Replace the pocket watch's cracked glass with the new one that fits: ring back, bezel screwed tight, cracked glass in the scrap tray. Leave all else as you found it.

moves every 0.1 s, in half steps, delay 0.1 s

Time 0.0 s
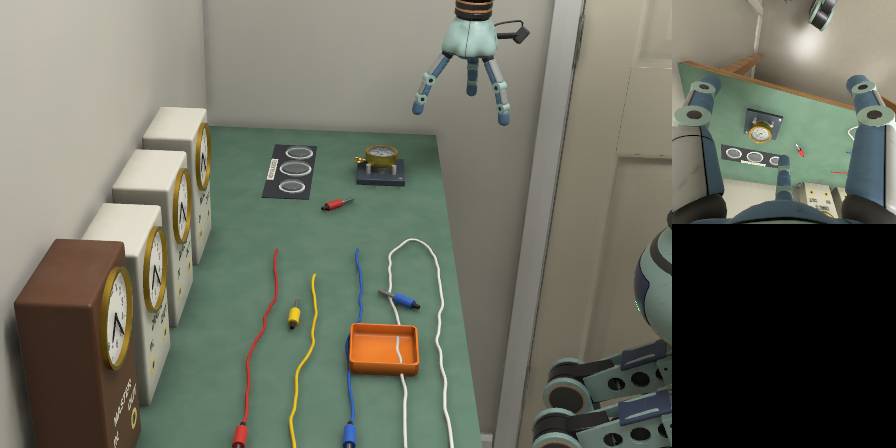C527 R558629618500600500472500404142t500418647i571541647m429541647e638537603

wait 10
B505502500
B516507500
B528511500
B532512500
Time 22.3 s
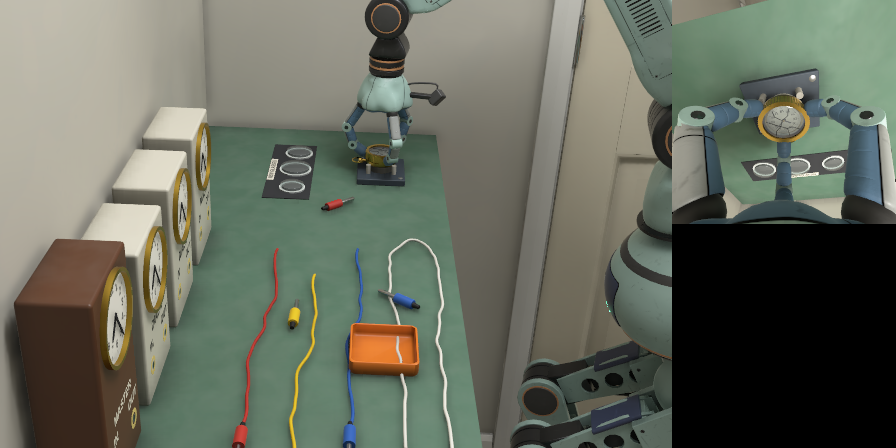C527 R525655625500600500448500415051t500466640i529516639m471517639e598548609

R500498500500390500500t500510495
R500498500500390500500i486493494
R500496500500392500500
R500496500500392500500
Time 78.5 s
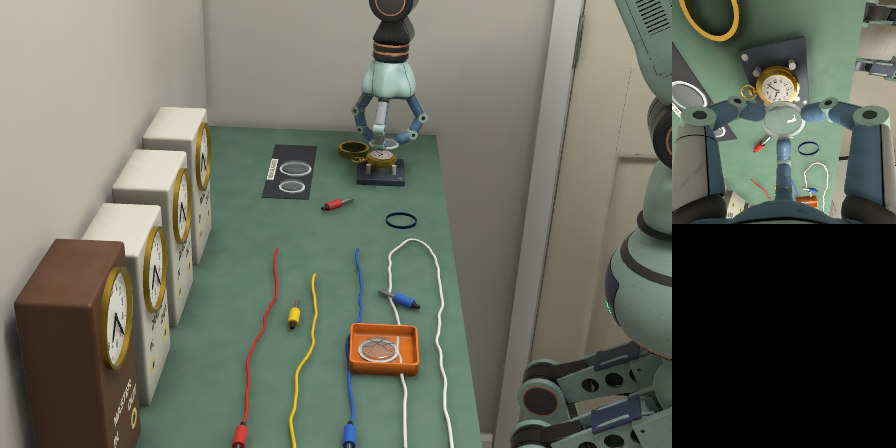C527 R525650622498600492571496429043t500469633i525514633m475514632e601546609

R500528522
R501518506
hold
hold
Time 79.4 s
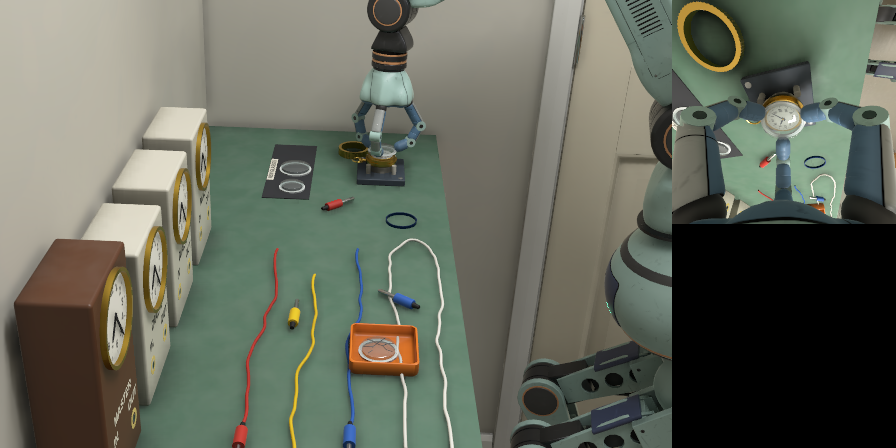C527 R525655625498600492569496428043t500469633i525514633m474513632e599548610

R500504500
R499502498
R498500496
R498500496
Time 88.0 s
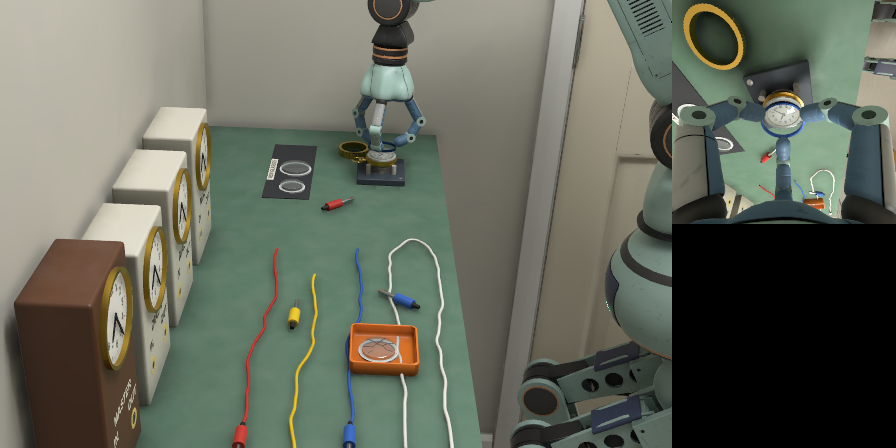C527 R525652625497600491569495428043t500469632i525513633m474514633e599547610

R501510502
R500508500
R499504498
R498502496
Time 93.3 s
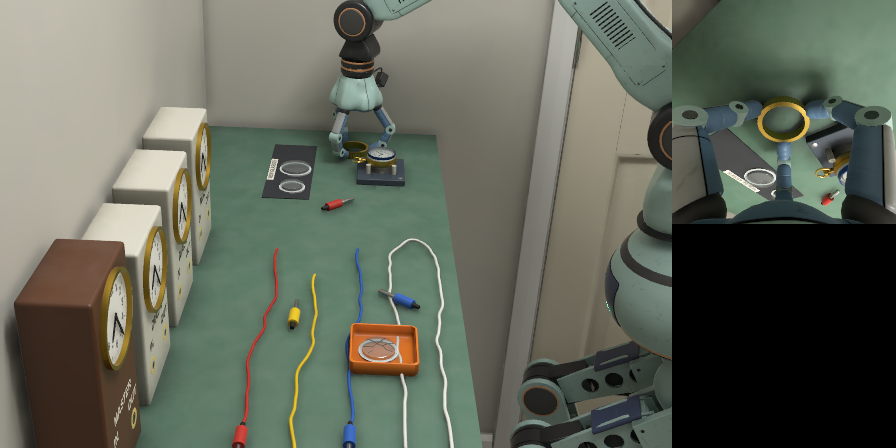C527 R513664648500600500545500411053t500466638i530518638m470518638e585560620

Rt500506498i488493496m512493496
R500496500t500507497
R500490500m510495496
R500474500498492501500
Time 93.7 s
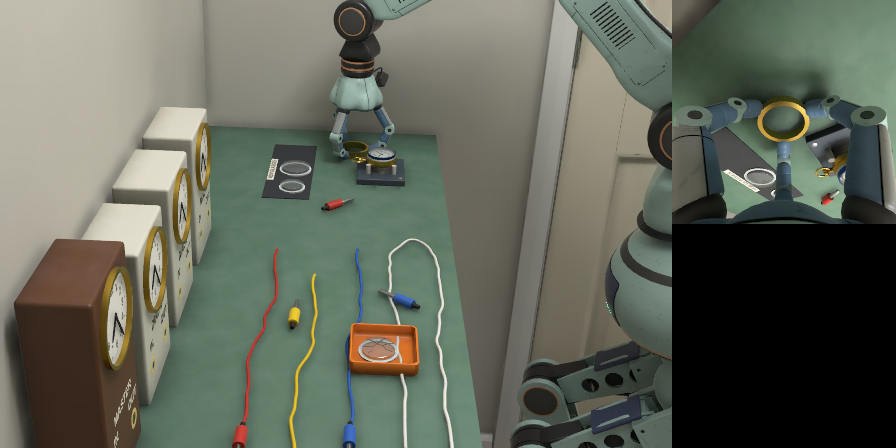C527 R513663648500600500545500411051t500466639i529517639m471516639e585560619

R502458499494484502500
R506440489493482503500
R512432473493482503500
R527450445493480503500
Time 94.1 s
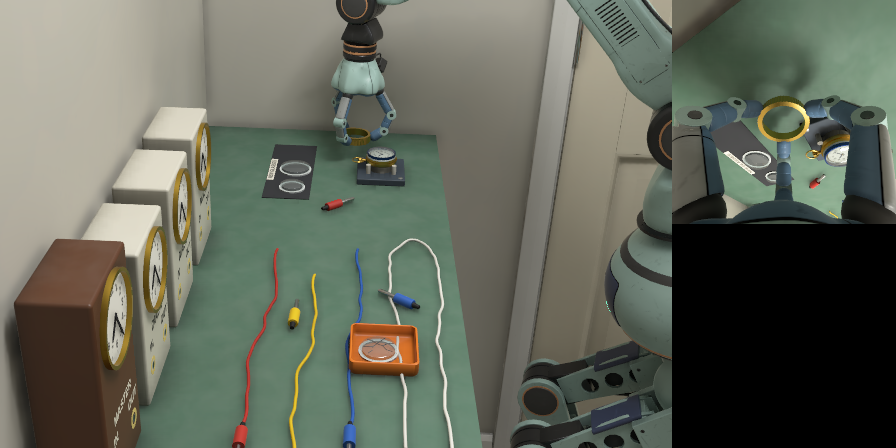C527 R514652646498600496554497416051t500466638i529517639m471516639e590555618

R540476424493480503500
R541494422493480503500
R536506432493482503500
R524514455496490502500
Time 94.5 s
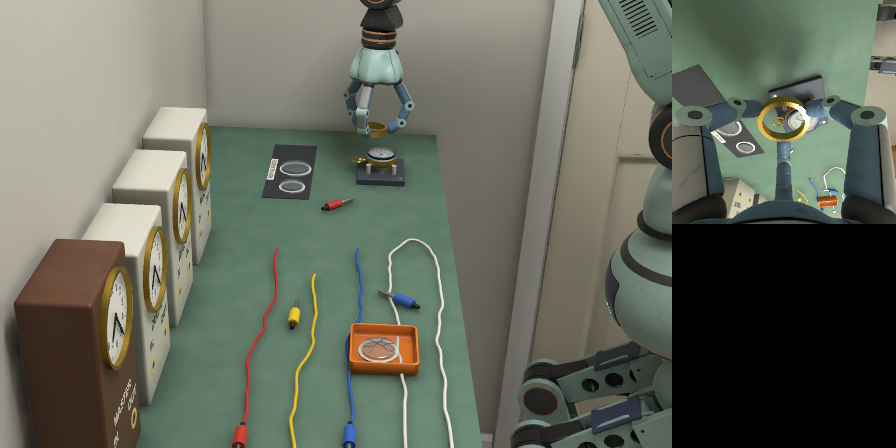C527 R521648632497600491566495425051t500466638i529517639m471516639e598549612

R511518476t500507498i489494495m511496495
R505512491
R501506497497500499500
R500502500
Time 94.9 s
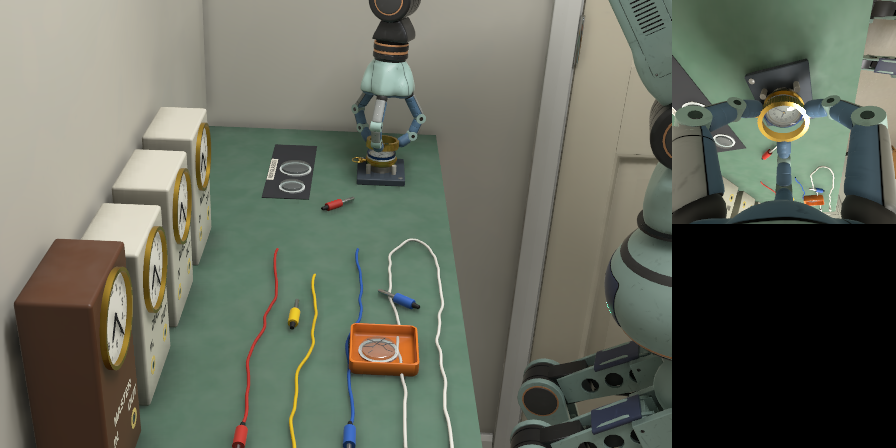C527 R525651626496599489569495428051t500465639i529516638m472516638e600547610

hold
hold
hold
R500504500
R499510503
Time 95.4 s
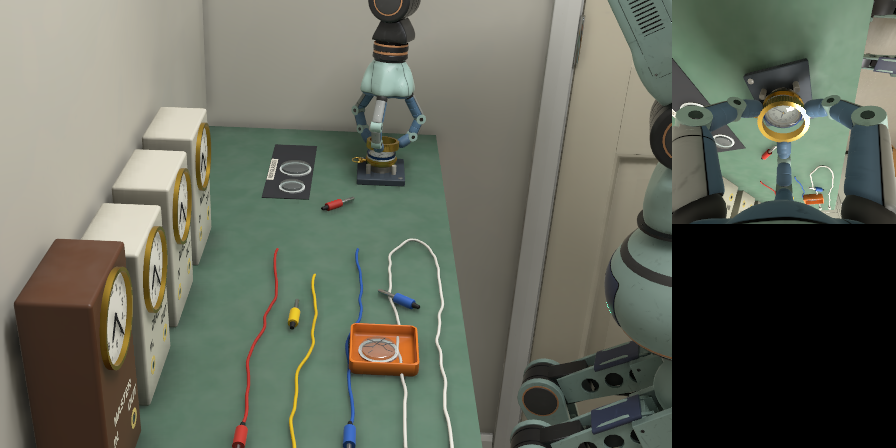C527 R525651626497599488569494428051t500465639i529516638m472517638e600547611

R499510503
R500508500
R501504497
R498502496
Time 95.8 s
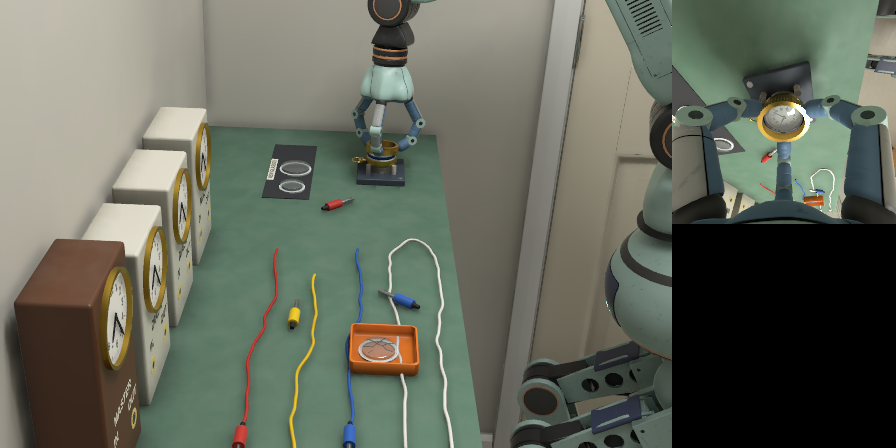C527 R525653626497599488569494428051t500465639i529516638m472517638e599548611

R498500494
R498502494502500499500
R500502496506500498500
R499504498512500497500
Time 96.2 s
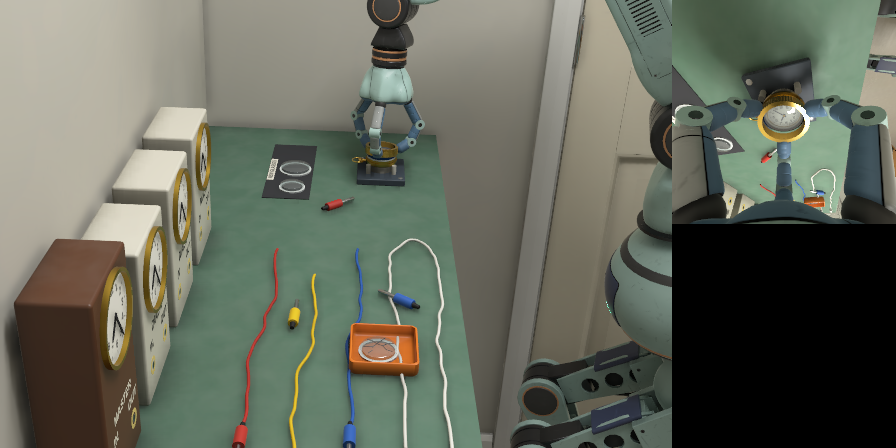C527 R525653625497600490569495428051t500465639i529516638m472517638e599548610

R499504498514500496500
R501502497516500496500
R502502499t500506498i488495495
R500504500504500498500
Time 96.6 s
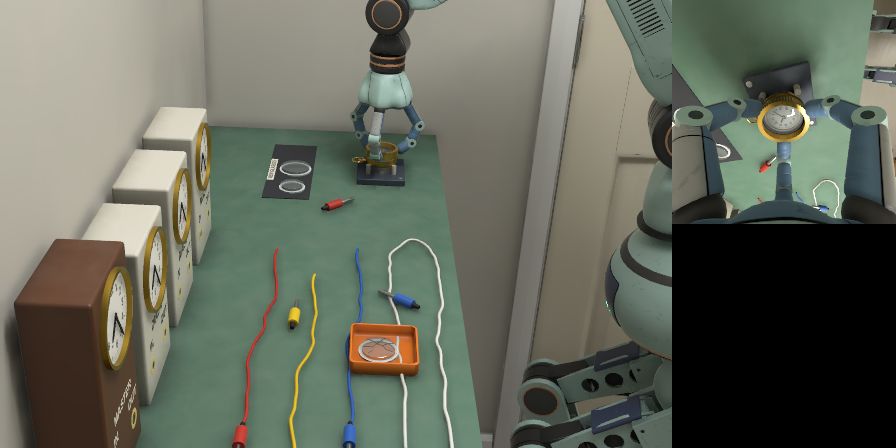C527 R525654625500600500569500427051t500465639i529516638m472517638e598548609

hold
R500504500
hold
R500502500
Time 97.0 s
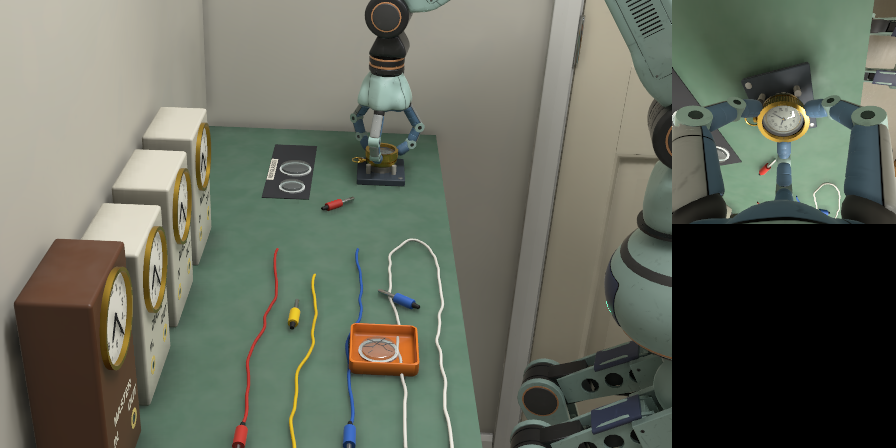C527 R525655625500600500569500427051t500465639i529516638m472516638e598548609

hold
hold
hold
R501500502500512500500
R499500503500530500500
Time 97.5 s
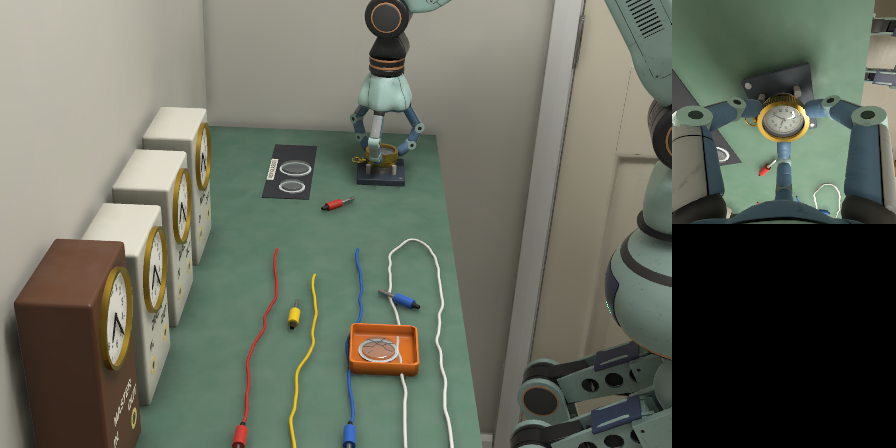C527 R525655625500600500566500425051t500465639i529516638m471516638e598548609

R499502503500560500500
R500502500500588500500
R500502500500602500500
R501500502501606502500
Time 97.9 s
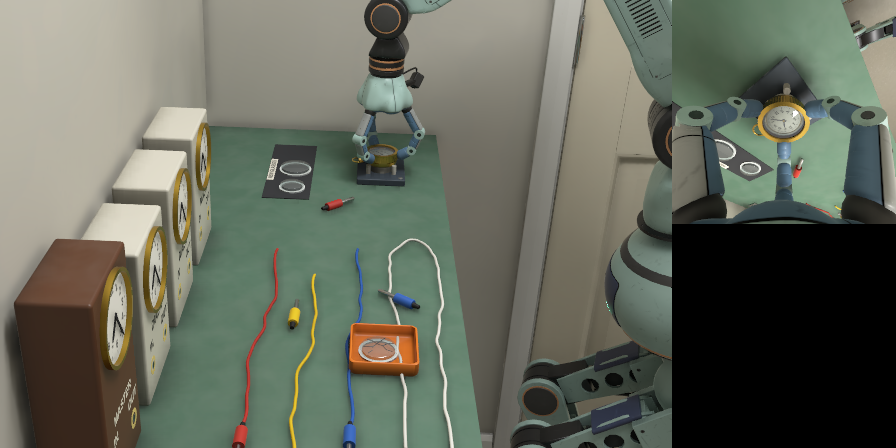C527 R525655625500600500513500401051t500466639i529517638m471517638e597548609

R501500502501606502500
R500502500500606500500t500505499
R500502500500606500500
R501502502500608500500m511495496
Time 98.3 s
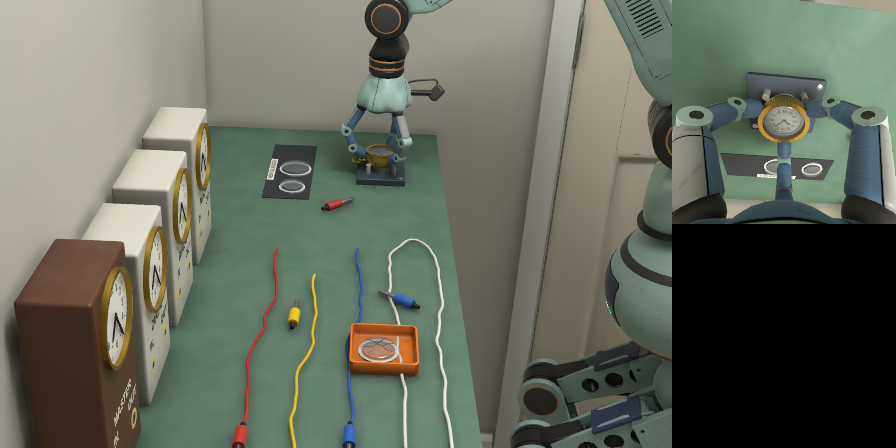C527 R525655625500600501437501422051t500466639i529517638m471517638e597548609

R501502502500608500500i488495495
R501502502500606500500
R501502502501604502500
R500502500501606502500
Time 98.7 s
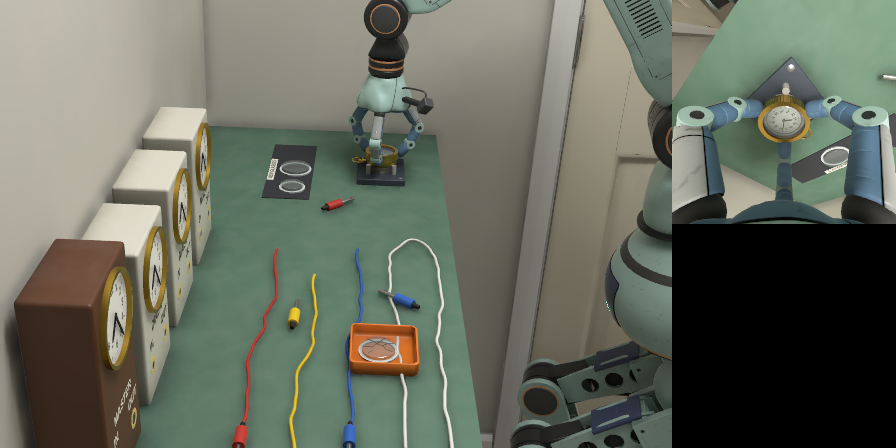C527 R525655625500600501400500492051t500466639i529517638m471517638e597548609

R500500500498608501500
R501502502498606501500
R501502502500604500500
R500500500500606500500
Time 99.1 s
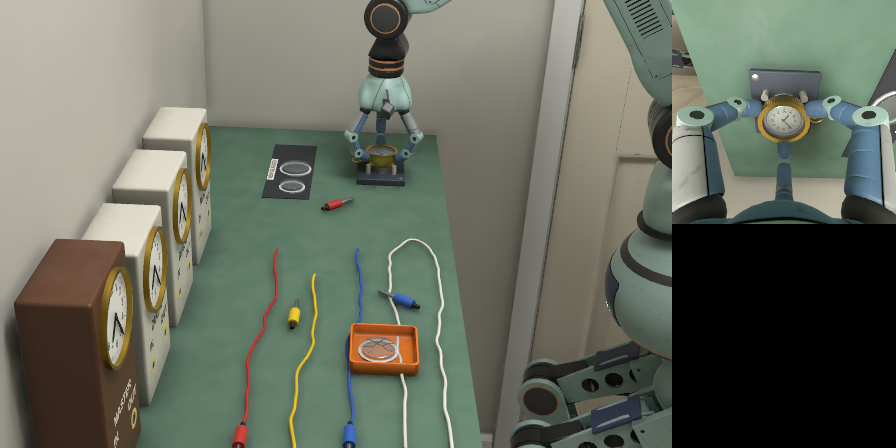C527 R525655625500600500426500567051t500466639i529517638m471517638e597548609

R500502500501606502500
R500502500501606502500
R500500500500606500500
R500500500500606500500
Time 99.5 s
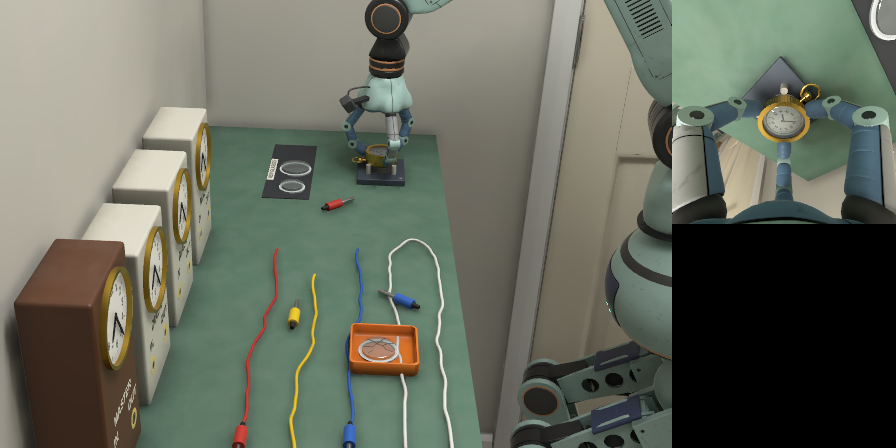C527 R525655625500600500497500600051t500466639i529517638m471517638e597548609

R500500500500606500500
R500500500500606500500
R500502500502606499500
R500502500503606501500
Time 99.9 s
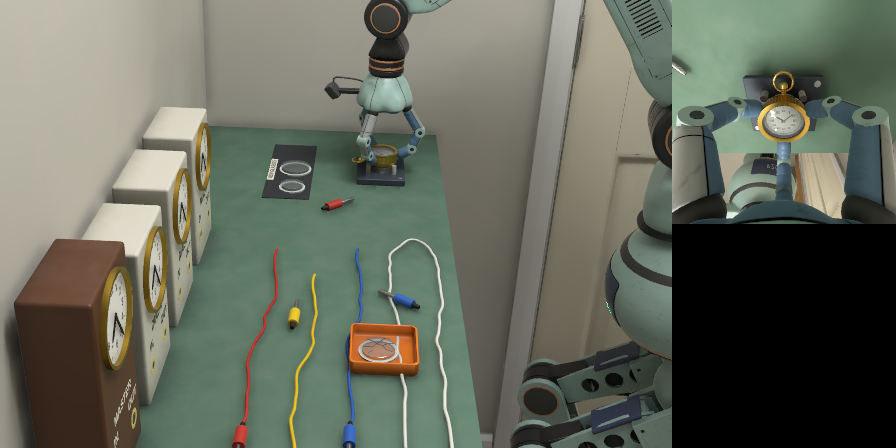C527 R525656625500600500570500572051t500466639i529517638m471517638e597548609

R500502500501608502500
R500502500500604500500
R500502500500570500500
hold
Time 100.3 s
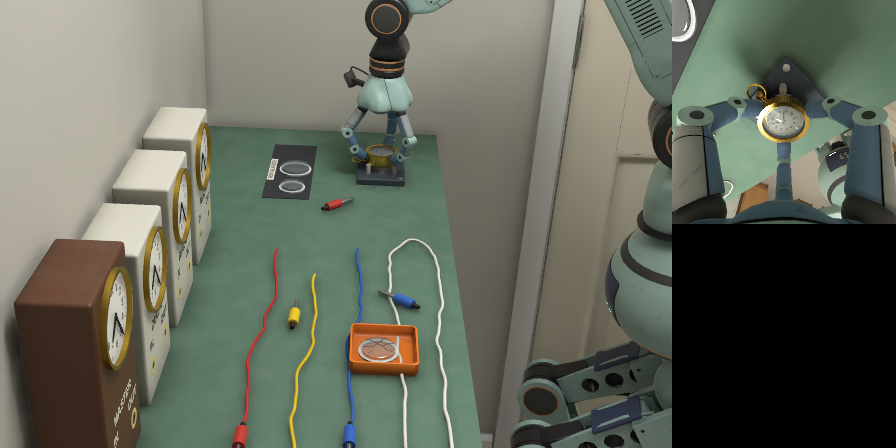C527 R525656625500600500600500509051t500466639i529517638m471517638e598548609

R500500500500504500500
hold
Ri490495496m510496497
R500500500500496500500t500502500i496498499m504498499
R498500501500492500500t500499501i500500501m500500501
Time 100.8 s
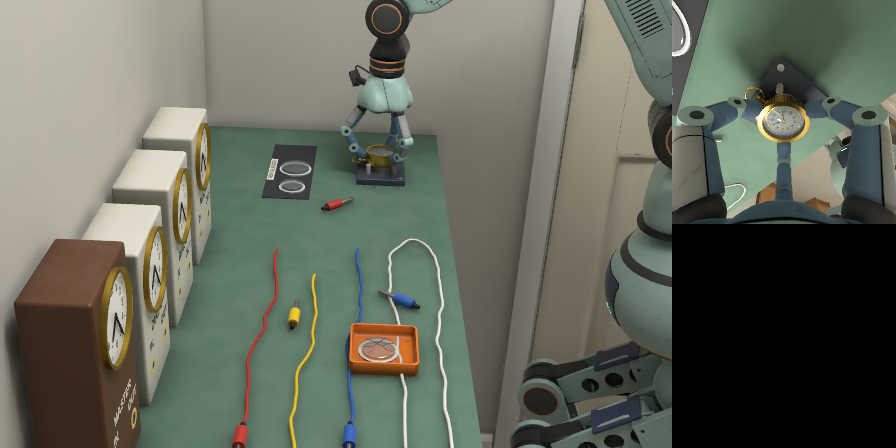C527 R525655625500600500600500508051t500465639i529517638m471517638e598548609

R498498501502488499500t500497504i502501504m498501504
R500498500502484499500t500495505i503502506m497502506
R500498500500476500500
R500500500499468498500i501501502m499501502
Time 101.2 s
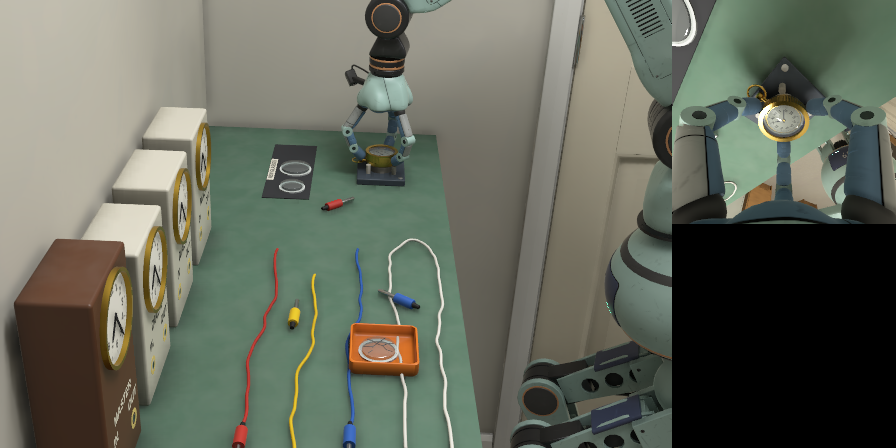C527 R525655625500600501598500521060t500461644i532519643m467519643e598548609

R500500500499442498500t500498501i501500500m499501500
R500500500500414500500t500499500i502501500m498501500
R500498500500400500500t500499499i503501500
R500498500500398500500m498501500
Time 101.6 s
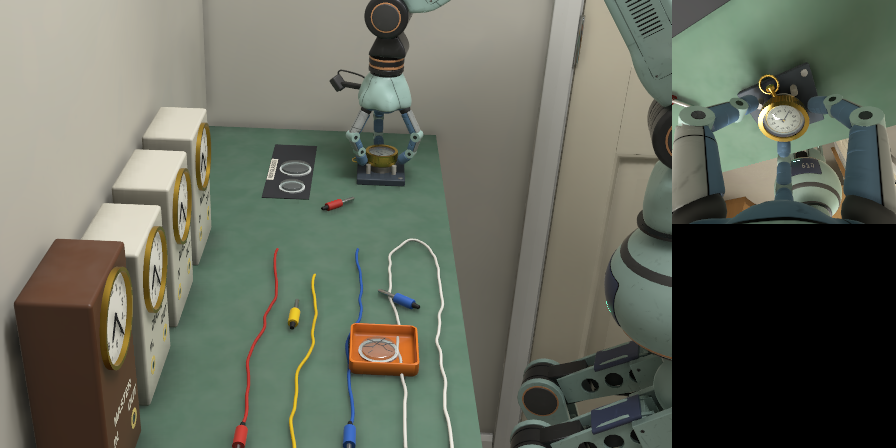C527 R525655625500600501570500571063t500459645i534520643m466520644e598548609

R500500500500398500500
R501500502500398500500
R500500500499398498500
R500500500499398498500
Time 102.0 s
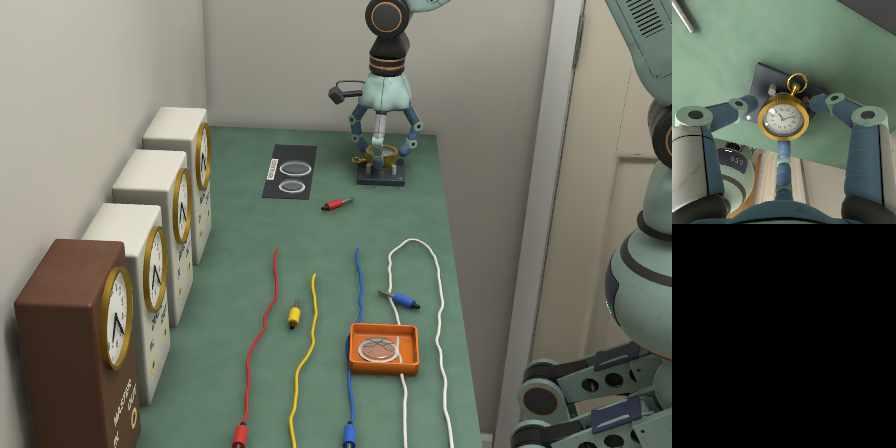C527 R525655625500600500500500600065t500459644i535520643m465520644e598548609

R500502500500396500500
R500500500500396500500
R500500500500398500500
R500500500500398500500
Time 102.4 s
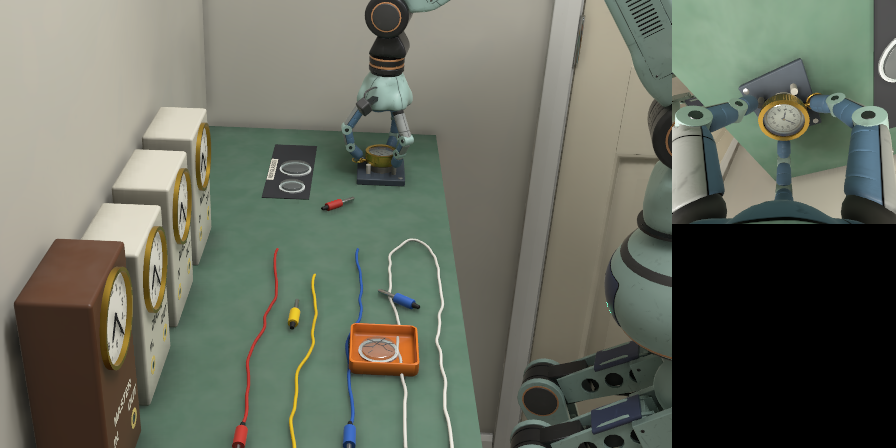C527 R525655625500600500430500571065t500459644i536520643m465520644e598548609

R500500500500396500500
R500500500500398500500
R500500500501398497500
R500500500501398497500
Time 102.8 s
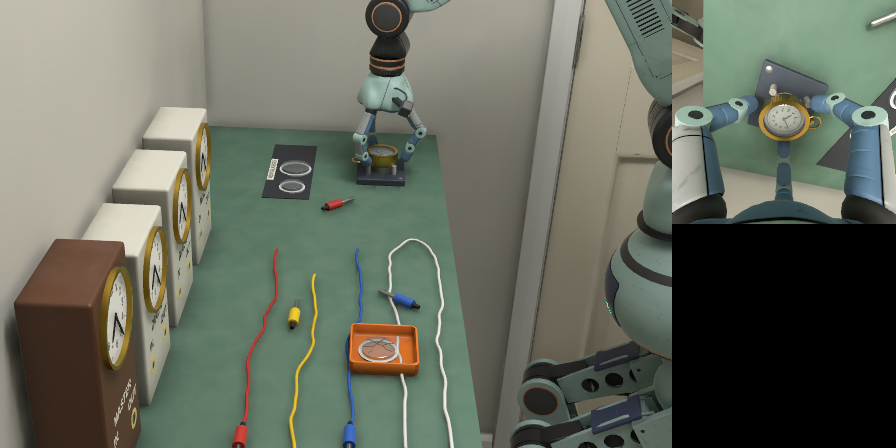C527 R525655625500600500400500501065t500459644i536520643m465520644e598548609

R500500500500398500500
R500500500500398500500
R500500500500398500500
R500500500500398500500
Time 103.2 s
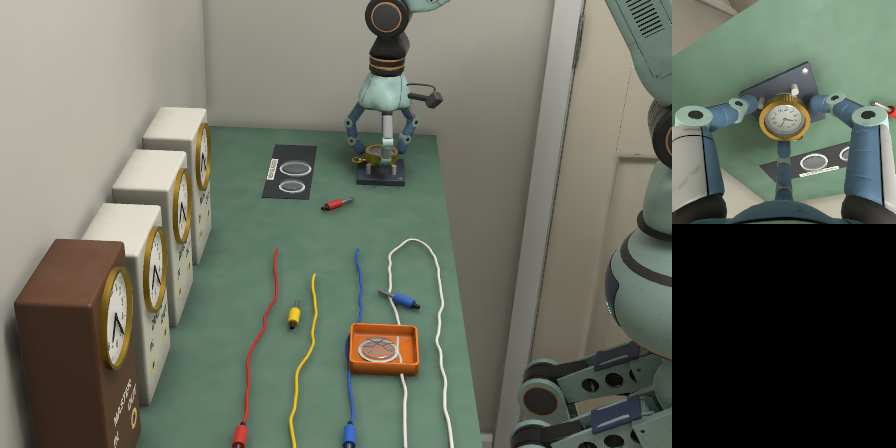C527 R525655625500600500429500430065t500459644i536520643m465520644e598548609

R500500500500398500500
R500500500500398500500
R500500500502398499500
R500500500502396499500
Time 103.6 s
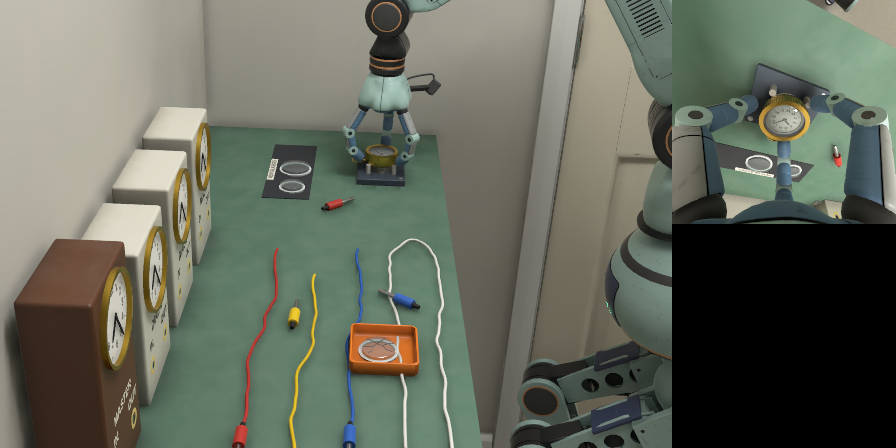C527 R525655625500600500499500400066t500459644i536520643m465520644e598548609

R500500500499398498500
R500500500499398498500
R500500500500398500500
R500500500500398500500
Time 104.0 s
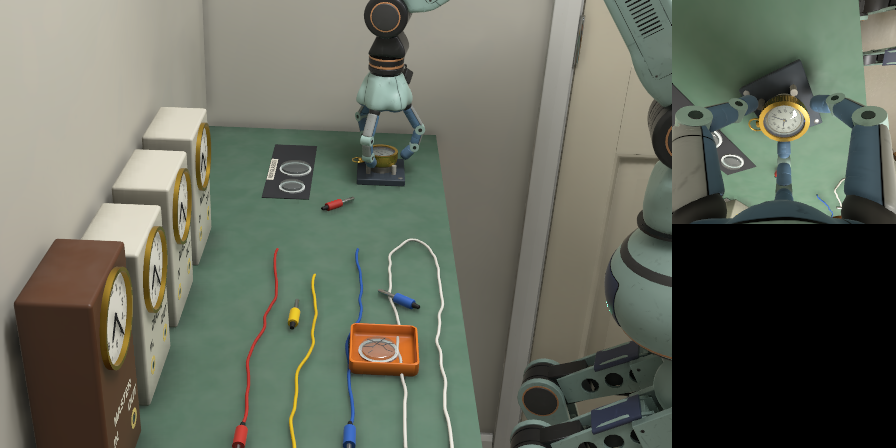C527 R525655625500600500569500428066t500459644i536520643m465520644e598548609

R500500500500432500500
R500500500500474500500
hold
hold
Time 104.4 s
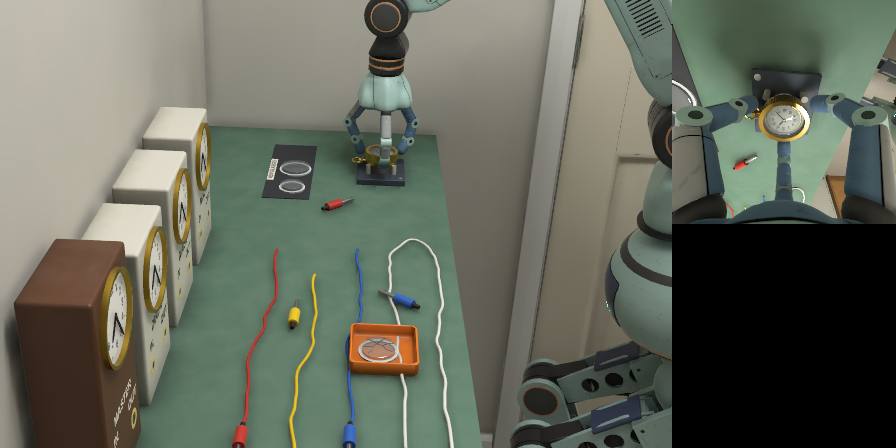C527 R525655625500600500588500453066t500459644i536520643m465520644e598548609

R500500500500508500500t500504496i492495489m508496489
R500502500500514500500t500509491i491495489m509495489
R500502500500522500500t500510492i499500500m501500500
R500500500500534500500t500506498i497498502m504498502
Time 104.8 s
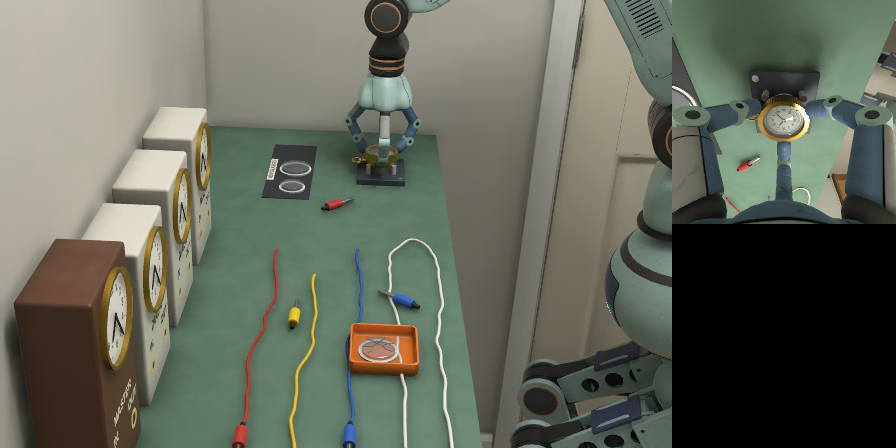C527 R525655625500600500583500444053t500466637i530517636m469518636e598548609

R500498500500562500500t500506501i490495500m510494500
R502500499500590500500t500509500i485491495m515491495
R500500500501600502500t500509498
R500500500500604500500t500510495i487493493m514493493
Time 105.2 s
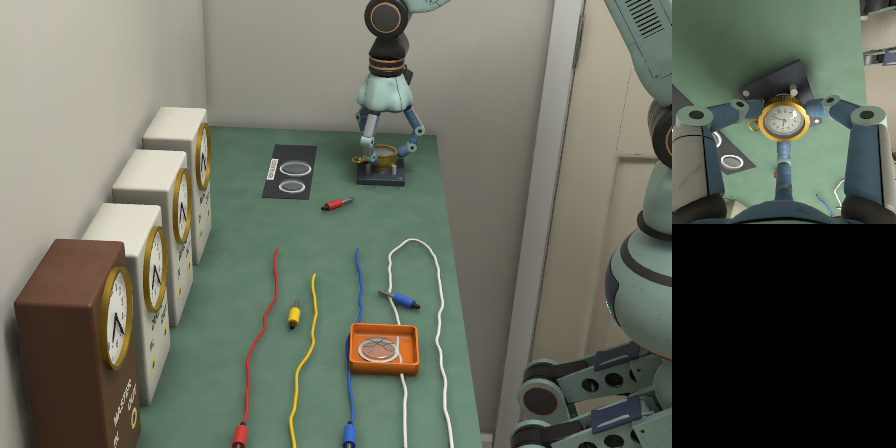C527 R525655625500600500537501407051t500467640i529516639m471517639e598548609

R500500500500604500500i487493494
R500500500500604500500
R500500500500604500500
R500500500500604500500m513492495
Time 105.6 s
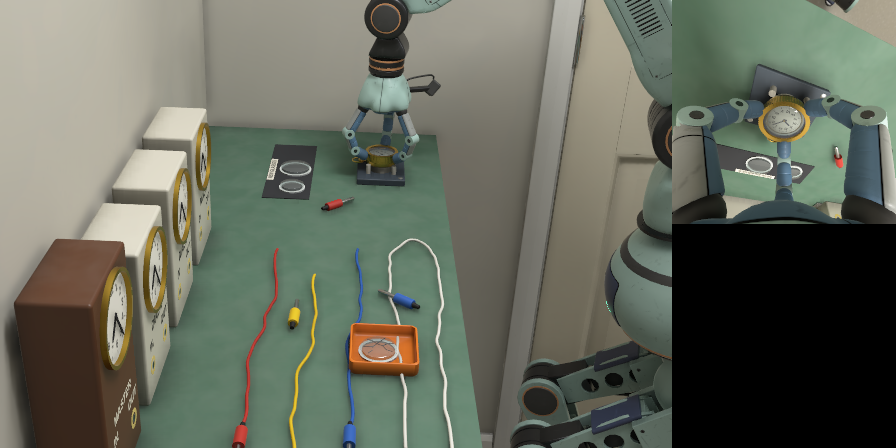C527 R525655625500600500459501409051t500467638i530516639m471517639e597548609

R500498500501604502500
R500498500501604502500
R500498500500604500500
R500500500500604500500
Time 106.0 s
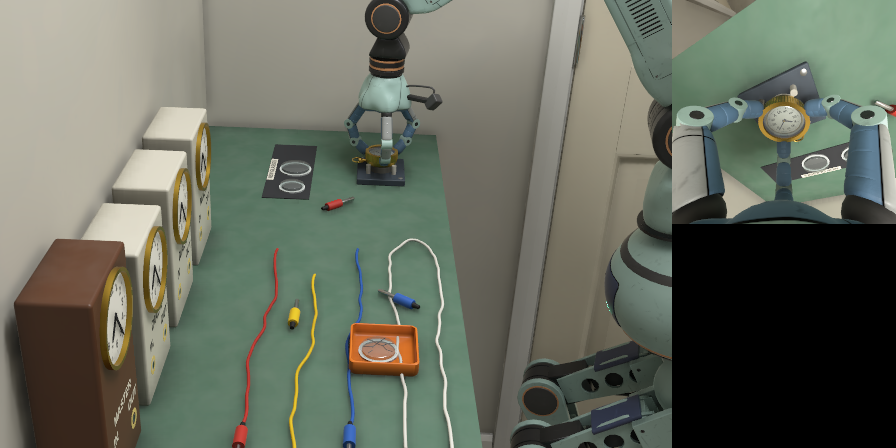C527 R525655625500600500407500464051t500467638i530516639m471517639e597548609

R500500500501606502500
R500498500501604502500
R501498502500604500500
R501500502500604500500
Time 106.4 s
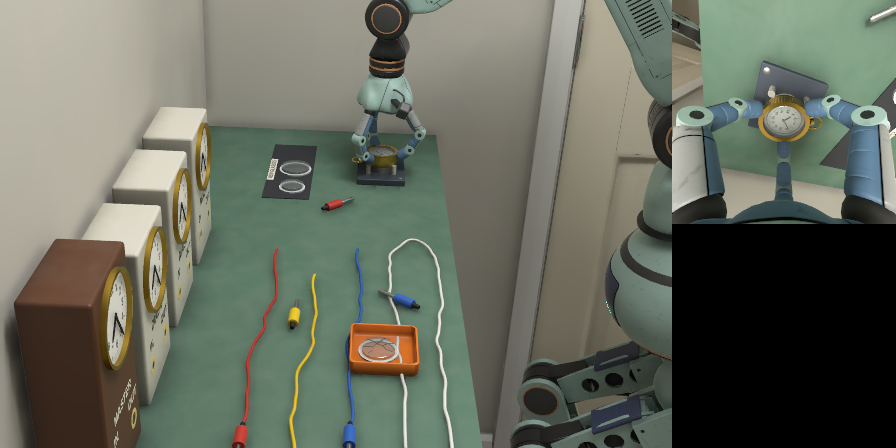C527 R525655625500600501409500542051t500467638i530516639m471516639e598548609

R500498500500604500500
R500498500500602500500
R501500502501604502500
R501498502501604502500
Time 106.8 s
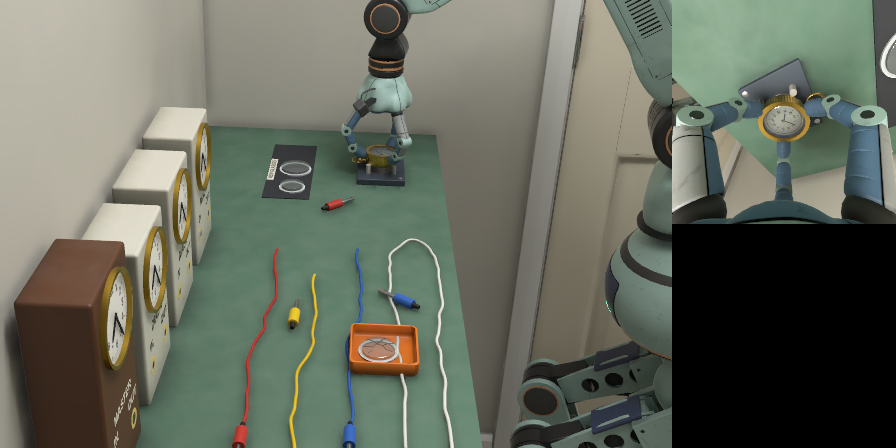C527 R525655625500600501466499594051t500467638i530516639m471516639e597548609

R500498500500604500500
R500500500498604501500
R500500500501604502500
R501498502500604500500
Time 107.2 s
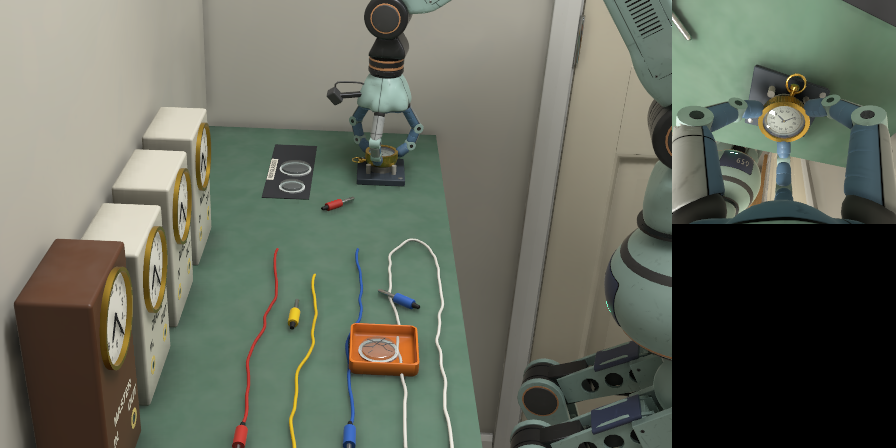C527 R525655625500600500543500590051t500467638i530516639m471516639e597548609

R500498500500604500500t500511495i488493495m512492495
R500500500500604500500
R500500500501604502500
R500498500501596502500
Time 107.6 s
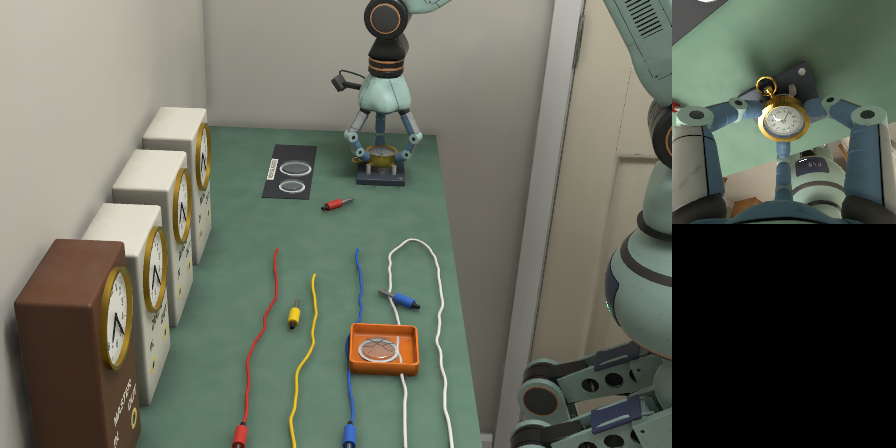C527 R525655625500600500595500532051t500467638i530516639m471516639e597548609

R500498500500560500500
hold
hold
hold
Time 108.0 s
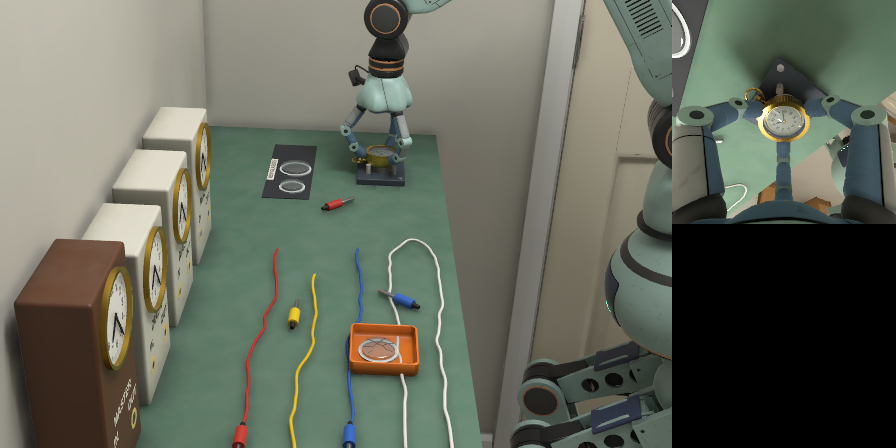C527 R525655625500600500600500507051t500467638i530516639m471516639e597548609

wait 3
R500496500
hold
hold
R500496500500496500500t500509496i491495497m509494497
R500496500500492500500t500503499i497498499m503498499
R500496500500488500500t500499501i501500501m499500501
